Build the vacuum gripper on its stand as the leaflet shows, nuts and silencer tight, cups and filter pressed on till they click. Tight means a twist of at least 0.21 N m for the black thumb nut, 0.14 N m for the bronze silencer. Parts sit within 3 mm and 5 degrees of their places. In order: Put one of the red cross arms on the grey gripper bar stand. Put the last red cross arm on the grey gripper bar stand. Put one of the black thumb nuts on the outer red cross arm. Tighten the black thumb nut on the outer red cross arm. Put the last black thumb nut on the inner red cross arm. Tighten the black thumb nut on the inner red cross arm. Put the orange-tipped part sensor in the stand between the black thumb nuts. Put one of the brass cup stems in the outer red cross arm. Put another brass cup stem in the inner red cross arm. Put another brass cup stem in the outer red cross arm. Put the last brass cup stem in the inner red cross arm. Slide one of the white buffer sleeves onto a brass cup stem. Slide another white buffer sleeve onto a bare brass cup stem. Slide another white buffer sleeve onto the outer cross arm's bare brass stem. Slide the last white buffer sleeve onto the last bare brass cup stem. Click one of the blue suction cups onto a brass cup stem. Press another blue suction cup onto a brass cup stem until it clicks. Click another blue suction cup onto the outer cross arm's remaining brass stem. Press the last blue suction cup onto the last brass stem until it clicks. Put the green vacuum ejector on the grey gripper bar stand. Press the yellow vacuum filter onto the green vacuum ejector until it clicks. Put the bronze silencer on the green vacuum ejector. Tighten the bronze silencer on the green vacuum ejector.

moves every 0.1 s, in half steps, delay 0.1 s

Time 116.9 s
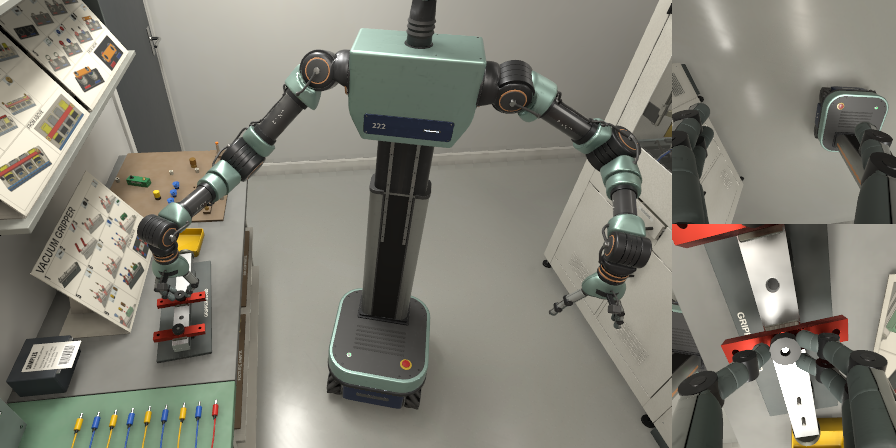C541 R399739448499600504401498516021t500480645i512519646m488518646e441674513 L662729424500600500402500519126t500575645i512426647m488426647e683655499

R499496498501618502500m500492498
R497496500500618500500
R497498500500618500500
R496498501501618502500
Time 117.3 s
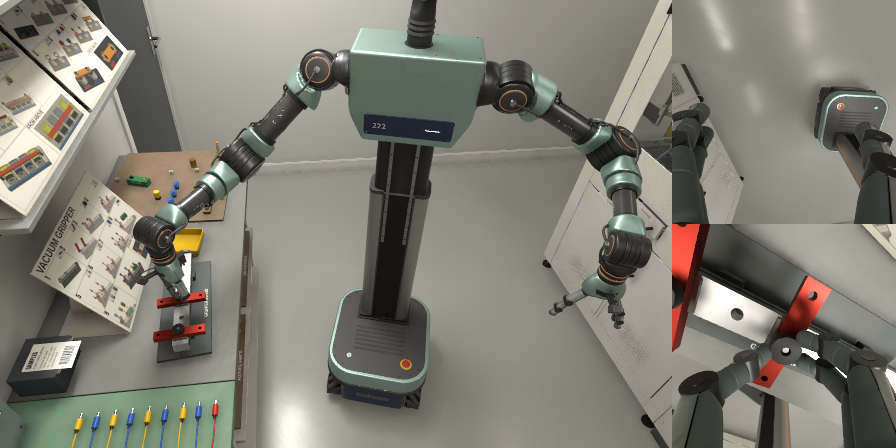C541 R399739447503600504459497591020t500481645i512519647m488518646e440673512 L663729424500600500402500519126t500575645i512426647m488426647e683655499

R496498501501618502500
R496498501501616502500
R495498504500616500500
R495498504500614500500
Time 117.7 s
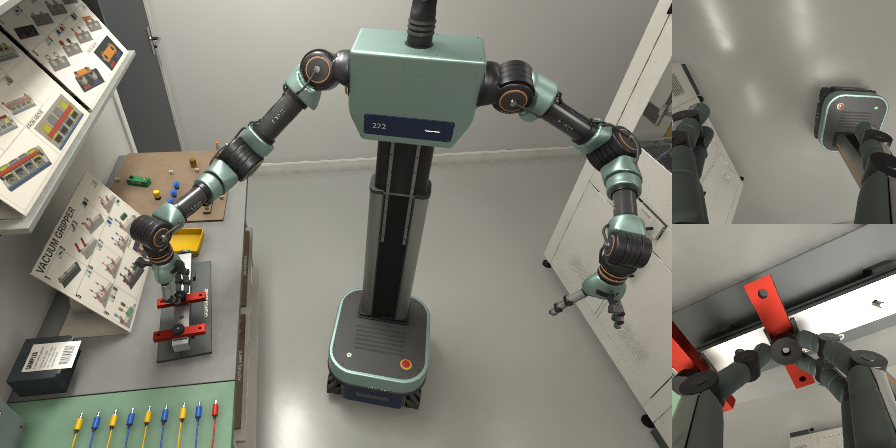C541 R399739447505600501542497591020t500481645i512519647m488518646e439672513 L663729424500600500402500519126t500575645i512426647m488426647e683655500

R497498505501612502500
R497498505501612502500
R498498504500614500500
R500498506500612500500
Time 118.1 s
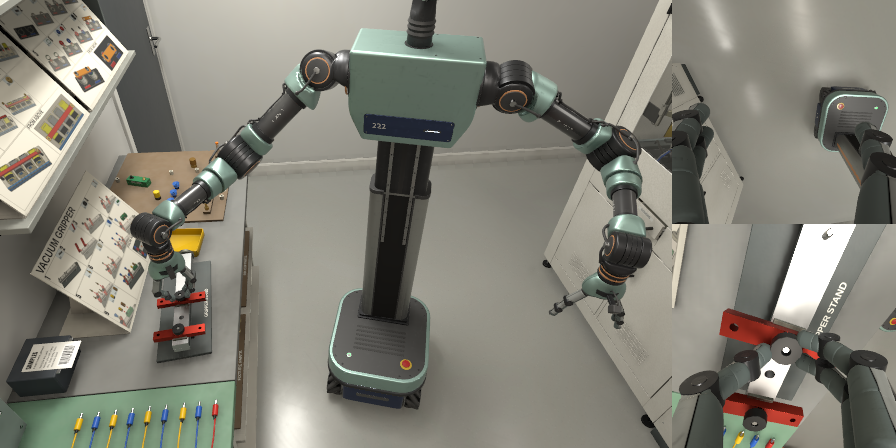C541 R398739447504600497595497530020t500481645i512519647m488518646e438672516 L663729424500600500402500519126t500575645i512426647m488426647e683655499

R500498506501614502500
R500498506500614500500
R501498504500612500500
R501498504502612499500
